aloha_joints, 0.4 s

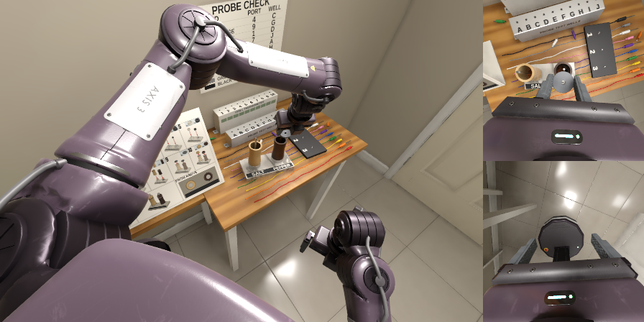R joints -2 2 -30 117 0 -114 30, 371 -57 90, 0 0 -100, 0 -100 0, 110. L joints 108 16 -128 69 -68 1 6, 665 214 199, 33 31 -89, 68 -73 0, 40. Torso joints 791. Base. Head 33 49. Camera 121 43 678, 54 36 -76, 55 -84 0
[1.891, 0.272, -2.234, 1.206, -1.180, 0.016, 0.108, 0.36, -0.043, 0.026, -0.515, 2.045, 0.000, -1.993, 0.515, 1.00, 0.791, 0.000, 0.000, 0.000, 0.579, 0.858]

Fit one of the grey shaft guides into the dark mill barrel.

[1.885, 0.274, -2.240, 1.186, -1.171, 0.021, 0.087, 0.33, -0.043, 0.027, -0.515, 2.045, 0.000, -1.993, 0.515, 1.00, 0.791, 0.000, 0.000, 0.000, 0.578, 0.859]
